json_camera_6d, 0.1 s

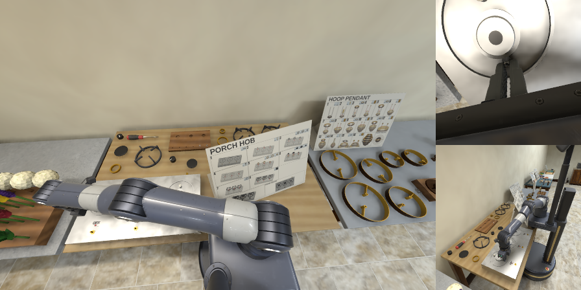R -535 288 653, 0 59 80, 100 -5 3, 8. Base. Camera 778, 0 -59 -81
{"arm": {"position": [-0.535, 0.288, 0.653], "rotation": [-0.058, -0.803, 0.594, 0.998, -0.048, 0.033], "gripper": 0.008}, "base": [0.000, 0.000, 0.000]}

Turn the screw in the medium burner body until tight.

{"arm": {"position": [-0.539, 0.288, 0.654], "rotation": [0.444, -0.725, 0.527, 0.896, 0.357, -0.264], "gripper": 0.005}, "base": [0.000, 0.000, 0.000]}
